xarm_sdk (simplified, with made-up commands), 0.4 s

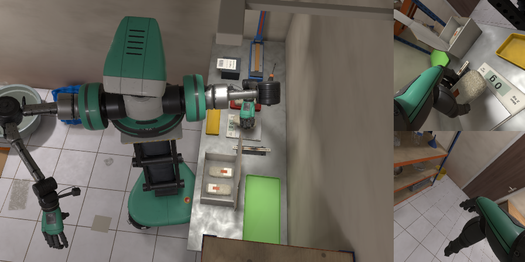R 454 -334 365, 0 0 -100, 100 0 0, 96, tips 15 -12 123, 21 106 124, 4 106 125, -13 107 122, -28 104 102. L -106 489 95, 9 18 -98, -93 37 -2, 50, tips 16 -12 124, 21 -77 125, 4 -77 125, -13 -75 121, -28 -74 109. Base. Camera 805 138 1687, -48 5 -87, 10 99 0
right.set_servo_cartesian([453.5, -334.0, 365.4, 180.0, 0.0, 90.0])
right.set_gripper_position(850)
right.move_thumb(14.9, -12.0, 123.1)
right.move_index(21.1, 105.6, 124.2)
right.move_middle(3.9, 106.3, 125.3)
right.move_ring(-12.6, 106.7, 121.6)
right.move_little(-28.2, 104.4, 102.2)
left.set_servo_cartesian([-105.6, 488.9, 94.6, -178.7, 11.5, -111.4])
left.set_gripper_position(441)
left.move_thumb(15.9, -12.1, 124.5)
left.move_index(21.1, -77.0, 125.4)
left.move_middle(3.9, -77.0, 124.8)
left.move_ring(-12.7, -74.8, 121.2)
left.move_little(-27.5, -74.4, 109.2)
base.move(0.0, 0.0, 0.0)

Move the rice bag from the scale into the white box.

right.set_servo_cartesian([453.7, -334.6, 365.1, 180.0, 0.0, 90.0])
left.set_servo_cartesian([-65.5, 385.8, 134.6, -176.3, 1.2, -110.2])
left.set_gripper_position(309)
left.move_thumb(15.6, -26.4, 122.8)
left.move_index(21.1, -69.2, 124.4)
left.move_middle(3.9, -73.8, 124.3)
left.move_ring(-12.6, -72.1, 120.7)
left.move_little(-27.5, -74.3, 109.2)
